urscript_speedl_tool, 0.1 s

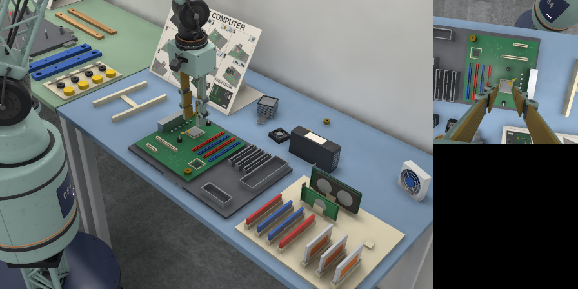R -63 873 1281, 1 100 0, -70 1 71, 46. Base. Camera 1744, 0 61 79, 100 -1 0

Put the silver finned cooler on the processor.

speedl(in_tool([-0.001, -0.002, -0.009, 0.00, 0.00, 0.00]), a=5)
rq_move(188)
set_base([0.000, 0.000, 0.00])
